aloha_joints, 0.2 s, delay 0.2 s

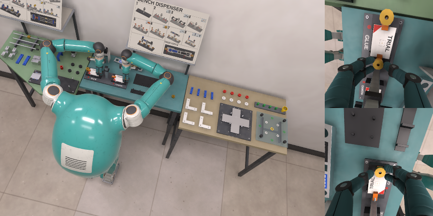R joints 110 54 -71 106 -84 93 65, 469 -88 861, -5 -1 -100, -98 -20 5, 23, tips 0 -20 145, 12 19 146, -12 20 146. L joints 113 57 -75 108 -82 88 82, 467 94 863, -5 -1 -100, 99 11 -5, 19, tips 0 19 146, 12 -18 147, -12 -18 146. Torso joints 371. Base. Camera -600 -367 2462, 49 -1 -87, 21 -97 13
[1.980, 0.996, -1.311, 1.879, -1.423, 1.543, 1.435, 0.15, 0.000, 0.019, 0.146, 0.012, -0.018, 0.147, -0.012, -0.018, 0.146, 1.925, 0.945, -1.232, 1.854, -1.470, 1.621, 1.141, 0.18, 0.000, -0.020, 0.145, 0.012, 0.019, 0.146, -0.012, 0.020, 0.146, 0.371, 0.000, 0.000, 0.000]

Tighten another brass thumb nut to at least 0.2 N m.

[1.980, 1.011, -1.314, 1.892, -1.422, 1.524, 1.690, 0.00, 0.000, 0.002, 0.138, 0.012, -0.005, 0.142, -0.012, -0.004, 0.142, 1.931, 0.922, -1.232, 1.868, -1.503, 1.651, 0.327, 0.17, 0.000, -0.020, 0.145, 0.012, 0.018, 0.145, -0.012, 0.020, 0.146, 0.371, 0.000, 0.000, 0.000]
